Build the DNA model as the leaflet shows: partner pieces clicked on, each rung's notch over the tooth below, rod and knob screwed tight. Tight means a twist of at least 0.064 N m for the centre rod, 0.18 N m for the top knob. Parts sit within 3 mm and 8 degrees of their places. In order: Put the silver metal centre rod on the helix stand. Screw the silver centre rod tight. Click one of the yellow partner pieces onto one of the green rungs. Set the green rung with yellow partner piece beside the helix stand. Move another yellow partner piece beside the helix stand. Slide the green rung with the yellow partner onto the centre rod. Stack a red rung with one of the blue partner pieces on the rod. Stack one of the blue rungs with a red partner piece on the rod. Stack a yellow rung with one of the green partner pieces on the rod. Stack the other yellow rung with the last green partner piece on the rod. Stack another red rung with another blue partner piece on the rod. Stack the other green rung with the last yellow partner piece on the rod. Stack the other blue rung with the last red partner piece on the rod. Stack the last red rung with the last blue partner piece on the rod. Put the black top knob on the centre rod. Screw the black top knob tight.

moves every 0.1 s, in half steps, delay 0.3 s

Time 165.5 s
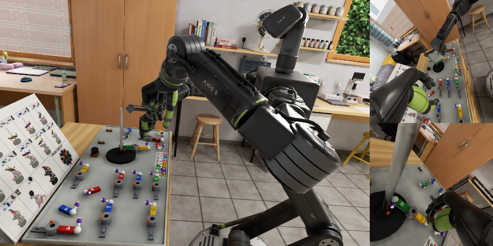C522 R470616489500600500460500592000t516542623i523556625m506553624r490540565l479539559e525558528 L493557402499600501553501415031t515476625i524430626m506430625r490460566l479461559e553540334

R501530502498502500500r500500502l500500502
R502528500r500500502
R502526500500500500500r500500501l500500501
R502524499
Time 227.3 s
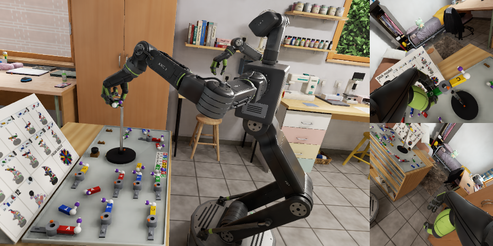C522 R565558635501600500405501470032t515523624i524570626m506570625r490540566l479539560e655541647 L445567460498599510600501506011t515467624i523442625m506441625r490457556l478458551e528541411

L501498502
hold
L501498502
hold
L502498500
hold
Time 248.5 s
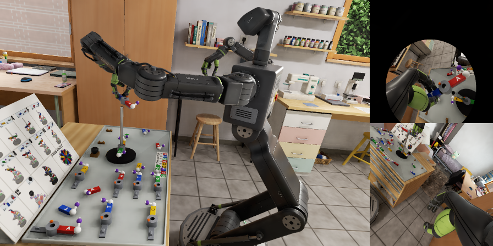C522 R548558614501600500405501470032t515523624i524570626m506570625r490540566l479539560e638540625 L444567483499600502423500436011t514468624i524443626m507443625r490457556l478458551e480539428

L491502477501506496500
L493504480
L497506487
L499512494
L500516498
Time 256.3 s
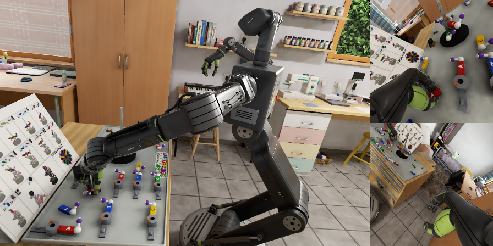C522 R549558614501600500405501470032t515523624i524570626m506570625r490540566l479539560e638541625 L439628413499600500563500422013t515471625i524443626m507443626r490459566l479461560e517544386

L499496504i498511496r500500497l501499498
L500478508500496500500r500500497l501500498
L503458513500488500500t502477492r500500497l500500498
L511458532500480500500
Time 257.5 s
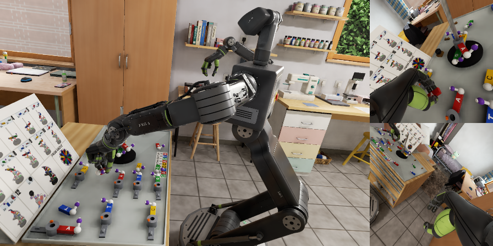C522 R548558614501600500405501470032t515523624i524570626m506570625r490540566l479539560e638540625 L444617430500600500584500445011t515467625i523442625m506442625r490459557l479460552e522536383

L512480559502458500500
L507486537502472500500
L501496511500490500500
L500500500
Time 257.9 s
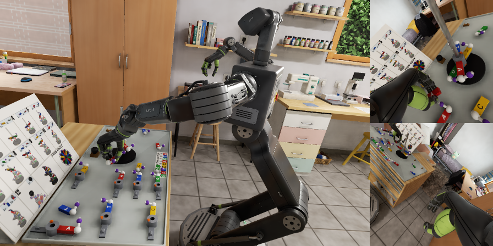C522 R548558614501600500405501470032t515523624i524570626m506570625r490540566l479539560e638541625 L448614442500600500595500467011t515467625i523442625m506442625r490457556l478459551e521537384

hold
L502498500500500500500 B500500501
B498499510
B495497527
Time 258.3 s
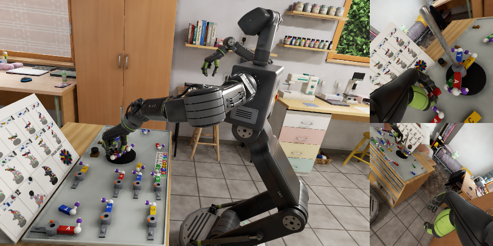C522 R548558614501600500405501470032t515523624i524570626m506570625r490540566l479539560e638541625 L449613447500600500598500480011t515467625i523442625m506442625r490457556l478459551e518540385

B492495544
B490494555
B489494558
B490494555
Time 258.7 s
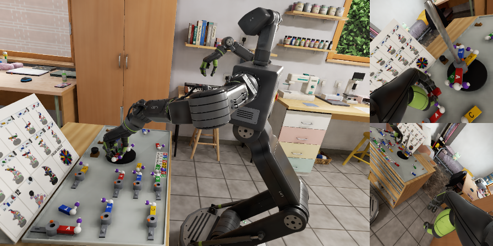C522 R545558613501600500406501467032t515523624i524570626m506570625r490540566l479539560e635541627 L452613442500600500599500483011t515467625i523442625m506442625r490457556l478459551e524540383

B492495545
B494497530
hold
hold
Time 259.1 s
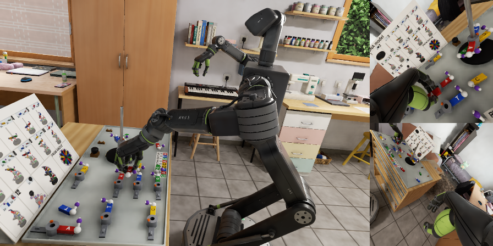C522 R532558604501600500413501451032t515523624i524570626m506570625r490540566l479539560e618541633 L469612420499600500600501500011t515467625i523442625m506442625r490457556l478459551e550540374

hold
L498500500
hold
hold
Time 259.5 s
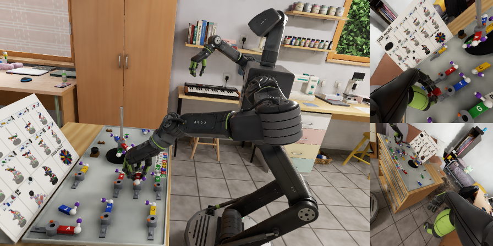C522 R528558601501600500415501447032t515523624i524570626m506570625r490540566l479539560e612541634 L475612414499600500600501505011t515467625i523442625m506442625r490457556l478459551e558540372

L509516504
L515534506
L508538502500498500500
L495530495
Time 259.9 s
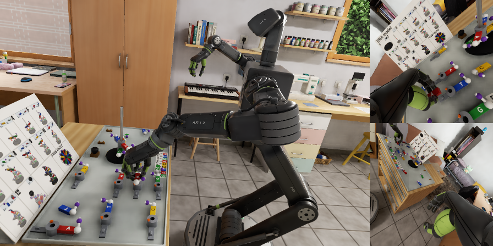C522 R528558601501600500415501447032t515523624i524570626m506570625r490540566l479539560e612541634 L475613414500600500600500505011t515467625i523442625m506442625r490457556l478459551e558540372

L494520492
L495512495t501478492
hold
hold
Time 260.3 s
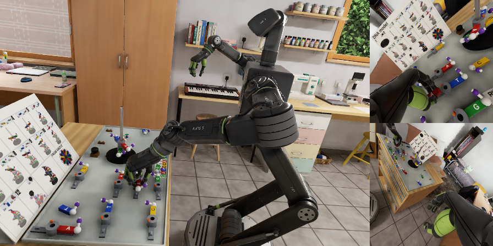C522 R528558601501600500415501447032t515523624i524570626m506570625r490540566l479539560e612541634 L476620414500600500600500506011t515467625i523442625m506442625r490457556l478459551e556542372

hold
L498506500500500502500
L494514499
L496514499
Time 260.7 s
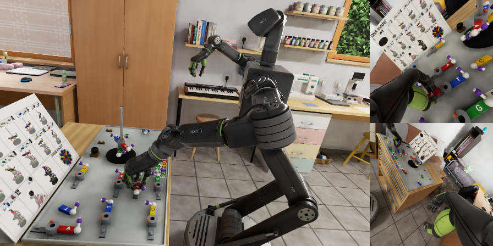C522 R528558601501600500415501447032t515523624i524570626m506570625r490540566l479539560e612541634 L475622413500600500600500506011t514467625i523442625m506442625r490457556l478459551e556542372

L500510500
hold
hold
L500500500
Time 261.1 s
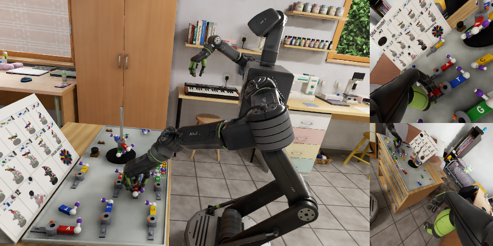C522 R528558601501600500415501447032t515523624i524570626m506570625r490540566l479539560e612541634 L475624413499600500600501506011t514467625i523442625m506442625r490457556l478459551e555544372

hold
hold
hold
L500502500500502500500
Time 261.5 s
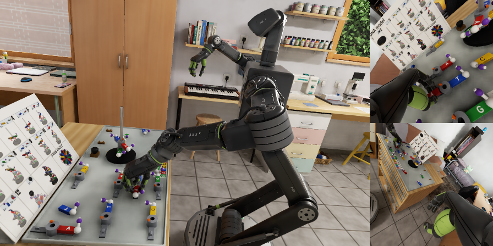C522 R528558601501600500415501447032t515523624i524570626m506570625r490540566l479539560e612541634 L475625413499600500600501506011t514467625i523442625m506442625r490457556l478459551e554544372

L500508500
L502514500
L500514500
L500508500
hold
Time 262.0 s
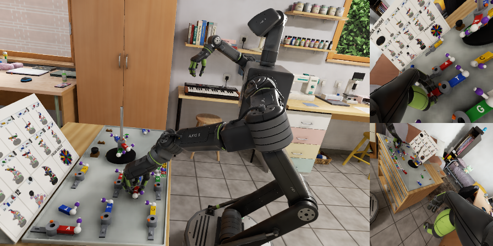C522 R528558601501600500415501447032t515523624i524570626m506570625r490540566l479539560e612541634 L475626413499600500600501505011t514467625i523442625m506442625r490457556l478459551e554544373

L500504500500500498500
hold
hold
L500480500500504500500
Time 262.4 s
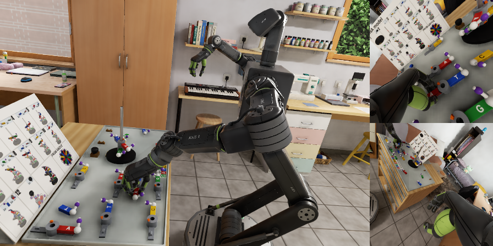C522 R528558601501600500415501447032t515523624i524570626m506570625r490540566l479539560e612541634 L475627413498600500600502505011t514467625i523442625m505442625r490457556l478459551e554545373

L499450504500508500500
L494416523500522500500i498512495
L490398549500538500500
L483396570500550500500
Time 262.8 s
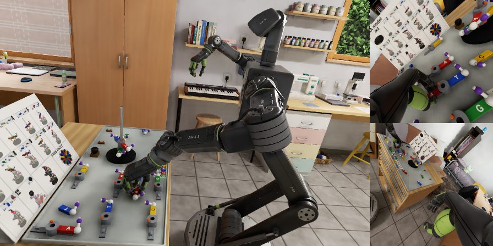C522 R528558601501600500415501447032t515523624i524570626m506570625r490540566l479539560e612541634 L475626413499600500600501504011t514467625i523442625m505442625r490457556l478459551e554544373

L479402585500556500500
L473408592500562500500
L467414593500566500500
L457416590500570500500
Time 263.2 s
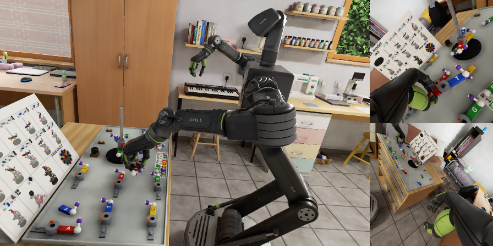C522 R528558601501600500415501447032t515523624i524570626m506570625r490540566l479539560e612541634 L472606422499600500598501479011t514468625i523442625m505442625r490457556l478459551e556541372

L451418589500572500500e390538561
L443420587500572500500
L438420584500572502500
L437428581500568502500
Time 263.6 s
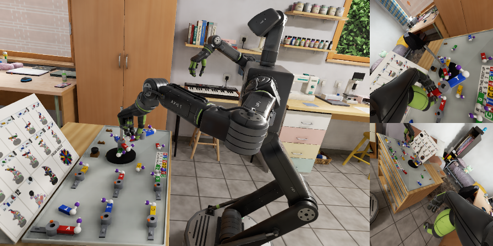C522 R528558601501600500415501447032t515523624i524570626m506570625r490540566l479539560e612541634 L465587442499600500576501435011t514468625i523442625m505442625r490457556l478459551e540551379

L436434577500562502500
L441452570500556502500
L452472562500550502500
L463490551500546502500
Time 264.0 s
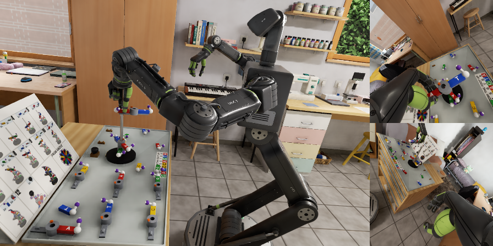C522 R528558601501600500415501447032t515523624i524570626m506570625r490540566l479539560e612540634 L451570461499600500531501405011t514468625i523442625m505442625r490457556l478459551e513553400

L475506533500544502500
L487516517500538502500
L496516507500522502500
L500510500500508502500
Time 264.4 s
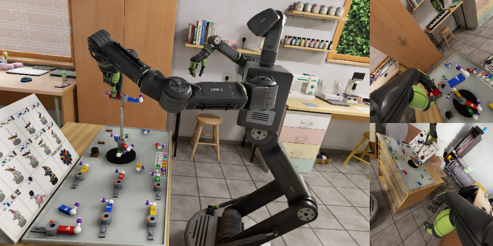C522 R528558601501600500415501447032t515523624i524570626m506570625r490540566l479539560e613541634 L440563475498600501491501400011t514468625i523442625m505442625r490457556l478459551e499543427

hold
hold
hold
hold
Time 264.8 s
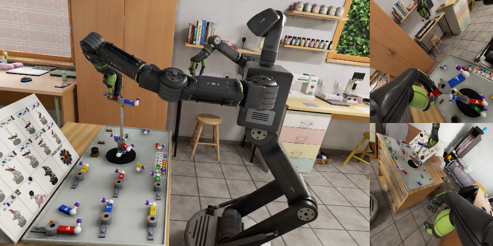C522 R528558601501600500415501447032t515523624i524570626m506570625r490540566l479539560e613541634 L438566479498600501473500404011t514468625i523442625m505442625r490457556l478459551e497540437

Lt503478492m500511495
hold
L503498495
hold
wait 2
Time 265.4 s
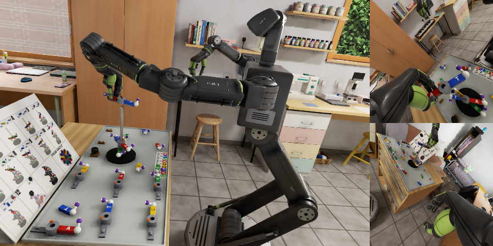C522 R528558601501600500415501447032t515523624i524570626m506570625r490540566l479539560e613541634 L438567478498600501473500404011t514468625i523442625m506442625r490457556l478459551e497540437

L507500487499500498500
L512500476499498496500
L510502478
L505506487
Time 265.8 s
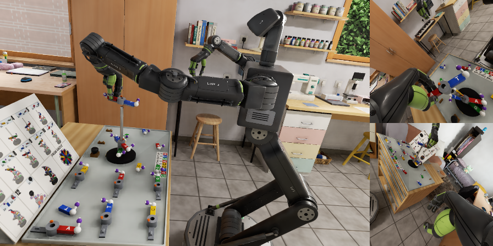C522 R528558601501600500415501447032t515523624i524570626m506570625r490540566l479539560e613541634 L438567478498600501473500404011t514468625i523442625m506442625r490457556l478459551e497540436

L503512495
L502516499
L502520499500500502500
L503526497501500502500
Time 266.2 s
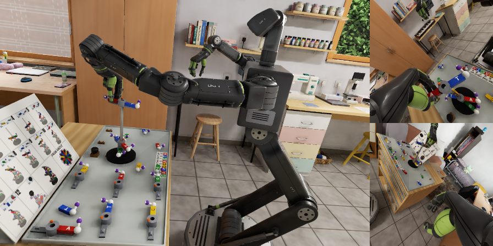C522 R528558601501600500415501447032t515523624i524570626m506570625r490540566l479539560e613541634 L440568474499600500474500403011t514468625i523442625m506442625r490457556l478459551e497542433

L503538495
L503552495
L503564497e505528489
L503576497e509534488
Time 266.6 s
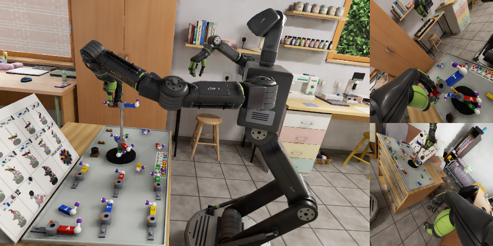C522 R528558601501600500415501447032t515523624i524570626m506570625r490540566l479539560e613540634 L439573475498600501474500403011t514468625i523442625m506442625r490457556l478459551e498546431

L503596497
L503606497
L503584497
L503554497499500498500
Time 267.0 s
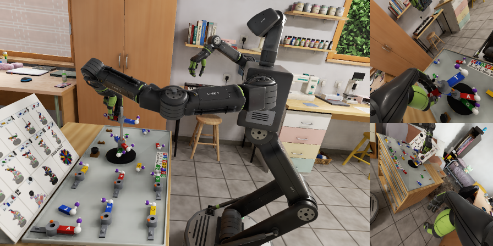C522 R528558601501600500415501447032t515523624i524570626m506570625r490540566l479539560e613541634 L439589474498600501474500403011t514468625i523442625m506442625r490457556l478459551e499553429

L502534499498500493500
L502526499498500493500t504478493
L502514499499502496500
L503504497
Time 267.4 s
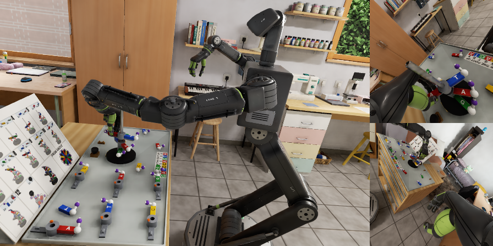C522 R528558601501600500415501447032t515523624i524570626m506570625r490540566l479539560e613541634 L439605474500600500474500403011t514468625i523442625m506442625r490457556l478459551e500561430

hold
hold
L503500497498502500500t502488497i499506498m500505498
L503500497500504500500t500501500i500501500m500501500
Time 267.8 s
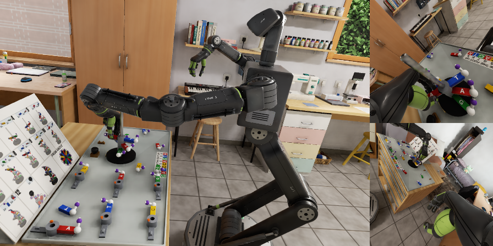C522 R528558601501600500415501447032t515523624i524570626m506570625r490540566l479539560e613541634 L439608475503600500473501404011t515468625i523442625m506442625r490457556l478459551e499561434

L503500497500504500500t500502500i500498500m500498500
L503496497t500504500i500496500m500496500
L503478497500496500500t500508499i500489500m500488500r500501502l500501501
L502454500500490500500i500489500r500504504l500501504
L498440518500472500500t500504499i500493500r500501505l500501503
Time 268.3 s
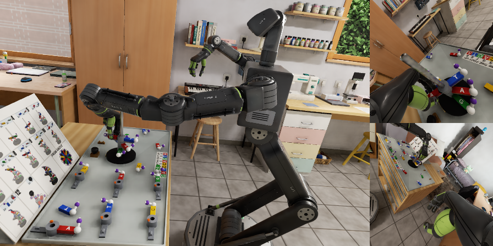C522 R528558601501600500415501447032t515523624i524570626m506570625r490540566l479539560e613541634 L439608475503600500471500404014t515470625i523441625m506442625r490457556l478459551e499560435

L491440543500452502500r500501503l501501505
L486470575500438502500r500499504l501501504e509508482
L484506599501428502500t500499500l501501504e505518497
L495526604500424502500r500499503l500500502
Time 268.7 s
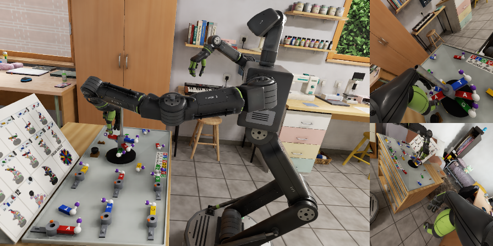C522 R528558601501600500415501447032t515523624i524570626m506570625r490540566l479539560e613541634 L439600476503600499482500402032t514477624i523430625m506430625r490459559l478460554e499559431

L510528601500424502500i501500500r500500502l500500502
L528530595501426502500e509548523
L541532591501426504500r500501501e514572545
L539540578499426504500r500501501e516572560
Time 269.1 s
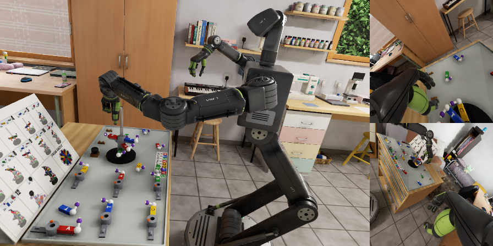C522 R528558601501600500415501447032t515523624i524570626m506570625r490540566l479539560e612541634 L436599496502600500533499406032t515477624i523430625m506430625r490458564l479461559e500562430

L523550557500426502500e515556564
L508552533500436502500
L496542507500452502500
L491528494500468502500
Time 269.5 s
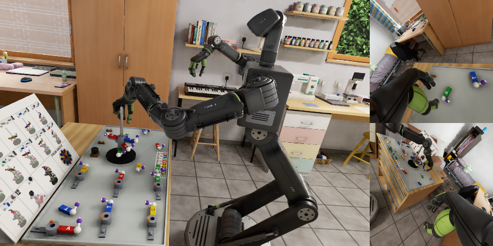C522 R528558601501600500415501447032t515523624i524570626m506570625r490540566l479539560e612541634 L443607515501600500578500438031t515476624i524430625m506430625r490459565l478461560e503575438

L496518493
L499508496
L499502496500500500500
L500498498
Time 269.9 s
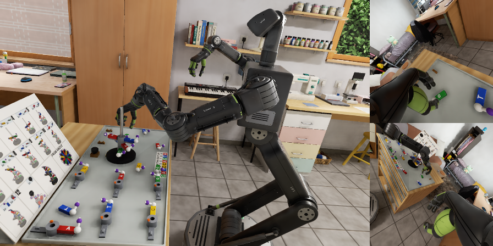C522 R528558601501600500415501447032t515523624i524570626m506570625r490540566l479539560e612541634 L442616519499600501596501471031t515476624i524430625m506430625r490460566l478461560e505581447

hold
hold
hold
L500522498t500498500i500502500m500502500
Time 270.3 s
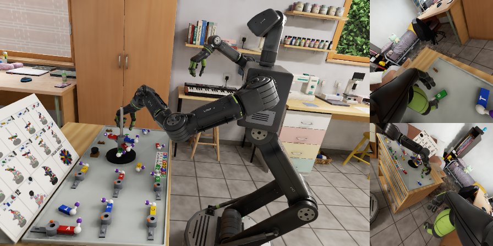C522 R528558601501600500415501447032t515523624i524570626m506570625r490540566l479539560e612541634 L442617519499600501596501473031t515476624i524430625m506430625r490460566l478461560e505581447

L499544498t501495499m500503499l500500499
L500546498t500498500m500502500
L500536498t501494499i499503499m500503499
L502524499t500502500i499500500m500499500l501500500
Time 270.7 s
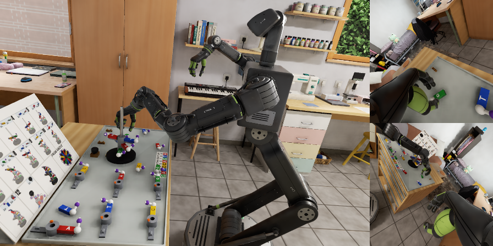C522 R528558601501600500415501447032t515523624i524570626m506570625r490540566l479539560e612541634 L442621519500600501596501473030t515475624i524431625m506431625r490460566l478461560e506582447

L502514499t500496499i499503499m500503499r500500499l501500500
L500506498t500503501i500499501m500499501r500500501
Lt500502501
Lt500503501r500500501
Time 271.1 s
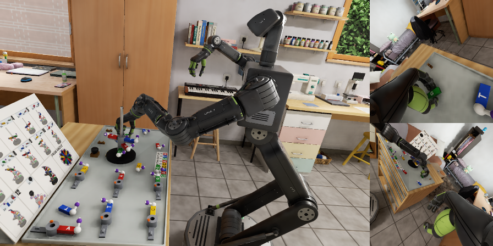C522 R528558601501600500415501447032t515523624i524570626m506570625r490540566l479539560e612541634 L441628519499600501596501473025t515472623i523433625m506433625r490460566l479461559e508585448

Lt500503501
Lt500497501i501504500m500505500
hold
Lt500495500i500505500m500505500
Lt500493499i500505500m500505500
Lt500493499i500505500m500505500
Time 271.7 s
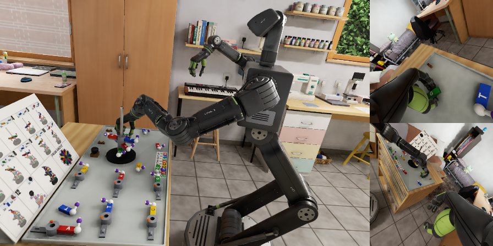C522 R528558601501600500415501447032t515523624i524570626m506570625r490540566l479539560e612541634 L441629519499600501596501473024t515473624i524434625m506434625r490460566l479461559e508585448

Lt500493499i500505500m500505500
Lt500498500i500506500m500501500
Lt500492498i499502499m500502499r500500499
Lt501484495i498505497m500506497r500500497l500500498
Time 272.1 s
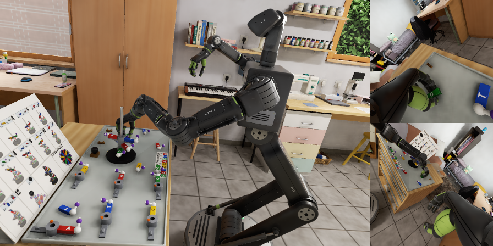C522 R528558601501600500415501447032t515523624i524570626m506570625r490540566l479539560e612541634 L442628519500600501596501473015t515470625i524440626m506440626r490460566l479461559e508585448

Lt502476491i498508496m499509495
Lt503476491i498509496m499510495r500500497l500500497
L500500498i498511496r500500497
Lt502478492r500500497l501499498
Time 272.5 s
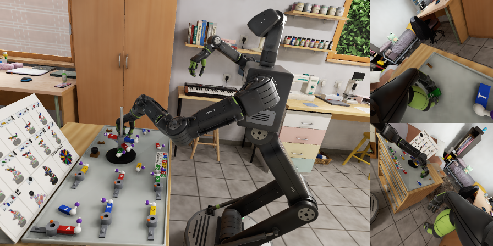C522 R528558601501600500415501447032t515523624i524570626m506570625r490540566l479539560e612541634 L441628519500600501596501473012t515469625i524442625m506442625r490460565l479461559e508585448

L500496498m500510495r500500497l501499498
L501476494500498500500r500500497l500499498
L499448487
L495420464500498500500r500499497l500500498e482466471
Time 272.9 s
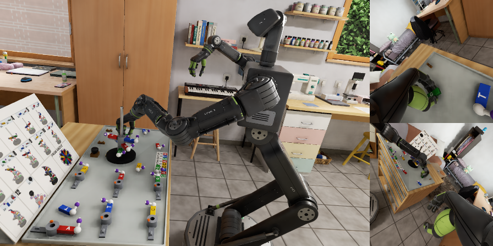C522 R528558601501600500415501447032t515523624i524570626m506570625r490540566l479539560e612541634 L441629519500600501596501473011t515467624i523442625m506442625r490460561l479460556e508585448

L491402438500496500500
L488394425500494500500
L489394419500494500500r499499499l500499499
L487394419500494500500
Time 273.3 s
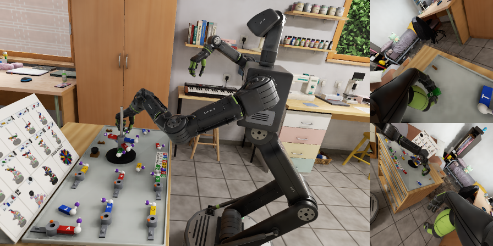C522 R528558601501600500415501447032t515523624i524570626m506570625r490540566l479539560e612541634 L441619516500600500597500474011t515467624i523442625m507442625r491460558l479459553e506582445

L486396416500494500500
L487402412499494498500r500498499l500499499
L487410404499492498500e498450450
L483428393500492500500
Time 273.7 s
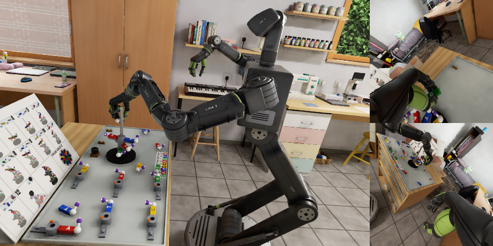C522 R528558601501600500415501447032t515523624i524570626m506570625r490540566l479539560e612541634 L438596499499600500598501478011t515467624i523442625m507442625r490458557l478459552e503573433

L482452382500492500500
L481488378500492500500
L478522379500492500500
L480556388500492500500
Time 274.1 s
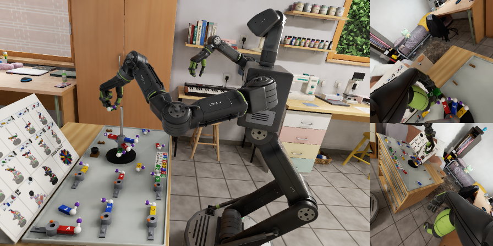C522 R528558601501600500415501447032t515523624i524570626m506570625r490540566l479539560e612541634 L435577478499600500599501484011t515467624i523442625m507442625r490457556l478458551e503563421

L484576397500492500500
L486588406500492500500
L487594412500492500500e538522464
L486598416500494500500e534520471
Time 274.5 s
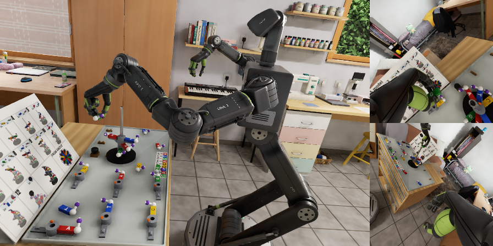C522 R528558601501600500415501447032t515523624i524570626m506570625r490540566l479539560e612541634 L430581452499600500599501490011t515467624i523442625m507442625r490457556l478458551e510564408

L485596418500494502500
L487586427500494502500
L488572441500494502500
L489554462
